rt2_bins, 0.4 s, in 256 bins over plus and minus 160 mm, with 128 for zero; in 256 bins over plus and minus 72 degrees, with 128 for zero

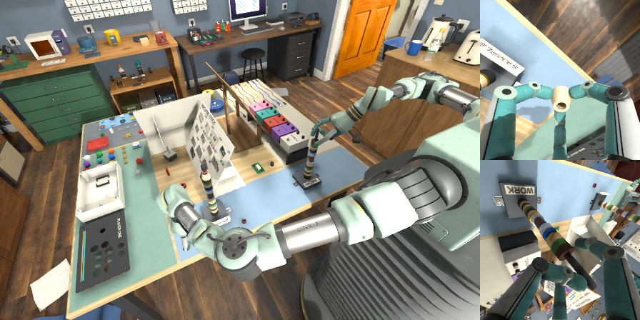R 457 63 248, 27 60 -75, 31 69 66, 50, tips 0 28 102, 31 17 147, -31 17 147. L 378 671 82, 0 0 -100, -94 33 0, 26, tips 0 23 132, 17 -10 132, -17 -10 132. Base. Camera -76 629 857, 67 -26 -70, -42 -91 -5

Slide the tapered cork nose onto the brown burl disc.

0 128 128 128 128 128 128 166 128 128 128 128 128 128 128 128 128 128 128 128 128 128 128 235 128 128 128 128 128 128 128 128 128 128 128 128
